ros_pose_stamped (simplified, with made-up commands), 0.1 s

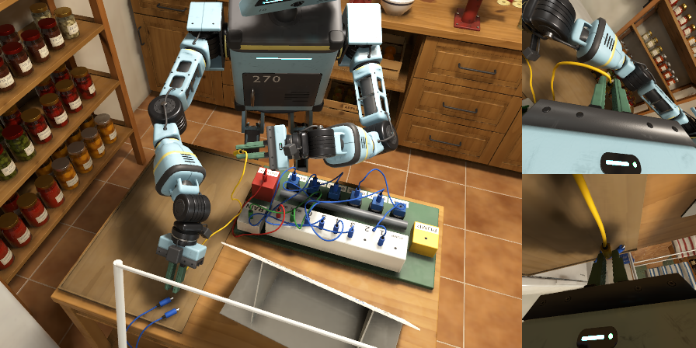R 793 -291 49, 60 -25 -76, 39 92 1, 13. L 521 -122 256, -2 -99 -17, -79 -9 61, 13. Base. Camera 1310 -75 1023, -68 0 -73, 0 100 1
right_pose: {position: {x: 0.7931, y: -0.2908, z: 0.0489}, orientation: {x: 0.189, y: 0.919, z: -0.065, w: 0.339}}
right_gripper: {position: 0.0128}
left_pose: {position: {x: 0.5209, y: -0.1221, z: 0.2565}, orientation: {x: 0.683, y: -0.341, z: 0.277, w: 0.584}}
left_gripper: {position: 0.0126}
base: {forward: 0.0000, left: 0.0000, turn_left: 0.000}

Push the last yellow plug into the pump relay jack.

right_pose: {position: {x: 0.7931, y: -0.2909, z: 0.0651}, orientation: {x: 0.197, y: 0.918, z: -0.063, w: 0.339}}
right_gripper: {position: 0.0000}
left_pose: {position: {x: 0.5228, y: -0.1178, z: 0.2561}, orientation: {x: 0.684, y: -0.343, z: 0.277, w: 0.581}}
left_gripper: {position: 0.0000}
base: {forward: 0.0000, left: -0.0001, turn_left: 0.000}
